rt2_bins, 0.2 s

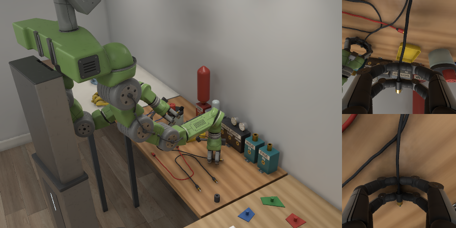R 564 -182 -3, 1 0 -100, 79 61 0, 1, tips 18 -9 130, 18 8 130, -18 12 130, -18 -12 130. L 508 44 163, 59 -20 -78, 16 98 -13, 0, tips 19 7 129, 18 -6 130, -18 -11 129, -18 11 128. Base. Camera -417 -1100 1061, 53 68 -51, 77 -64 -5

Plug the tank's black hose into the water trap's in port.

0 128 128 128 128 128 128 255 128 137 119 128 116 114 128 117 114 128 140 115 128 128 128 128 128 128 255 128 128 128 128 128 128 128 128 128 128 128 128 128 128 128
